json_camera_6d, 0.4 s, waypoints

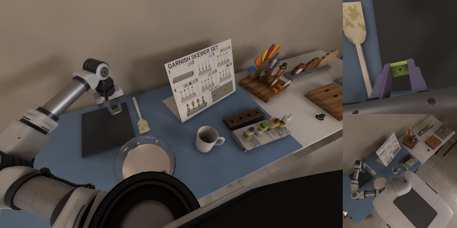R -261 -16 663, -1 62 79, -85 41 -33, 27. Base. Head -22 52. Camera 605, 0 -62 -79
{"arm": {"position": [-0.261, -0.016, 0.663], "rotation": [0.532, 0.668, -0.521, -0.847, 0.414, -0.334], "gripper": 0.027}, "base": [0.000, 0.000, 0.000], "head": [-0.385, 0.908]}

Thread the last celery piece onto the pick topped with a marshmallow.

{"arm": {"position": [-0.145, -0.016, 0.636], "rotation": [0.756, 0.519, -0.398, -0.654, 0.590, -0.474], "gripper": 0.025}, "base": [0.000, 0.000, 0.000], "head": [-0.386, 0.908]}
